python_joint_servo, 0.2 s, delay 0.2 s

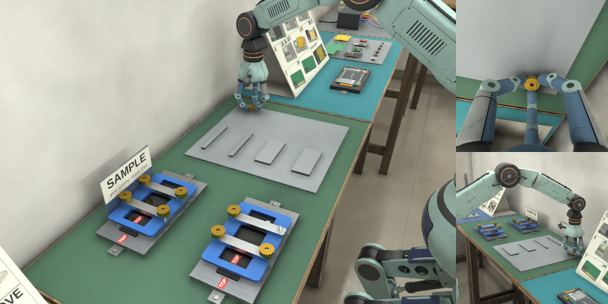R joints 15 41 68 3 60 0, 579 -157 23, 0 0 -100, 96 -28 0, 24, tips 0 -20 146, 17 10 146, -17 10 146. Torso joints 146. Base. Camera 137 805 554, 40 -73 -56, -88 -47 -2
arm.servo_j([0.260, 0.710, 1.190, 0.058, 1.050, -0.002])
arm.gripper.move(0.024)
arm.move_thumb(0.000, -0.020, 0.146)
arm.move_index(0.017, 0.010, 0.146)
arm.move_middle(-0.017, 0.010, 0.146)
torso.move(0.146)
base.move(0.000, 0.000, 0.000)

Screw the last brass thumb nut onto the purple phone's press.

arm.servo_j([0.260, 0.704, 1.188, 0.058, 1.058, -0.002])
arm.gripper.move(0.006)
arm.move_thumb(0.000, -0.010, 0.141)
arm.move_index(0.003, 0.002, 0.138)
arm.move_middle(-0.003, 0.002, 0.138)
